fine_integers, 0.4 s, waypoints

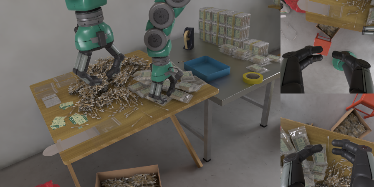R 738 64 550, 0 -5 -100, -4 100 -5, 21, tips 0 -20 129, 12 18 131, -12 18 131. L 717 322 749, 0 0 -100, -14 -99 0, 21, tips 0 20 130, 12 -18 130, -12 -18 130. Camera 236 640 1029, 64 -58 -50, -72 -69 -12
73846,6445,54983,574,-31361,843,2098,0,-1983,12934,1152,1825,13066,-1151,1825,13066,71748,32194,74910,-31331,2247,-1,2104,0,1982,12963,1152,-1832,13040,-1152,-1832,13040

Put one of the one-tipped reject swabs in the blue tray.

73828,6723,54808,619,-31395,806,2111,0,-1977,12944,1151,1853,13080,-1151,1853,13080,71752,32196,74909,-31336,2247,2,2039,0,2014,12972,1151,-1779,13069,-1151,-1779,13069
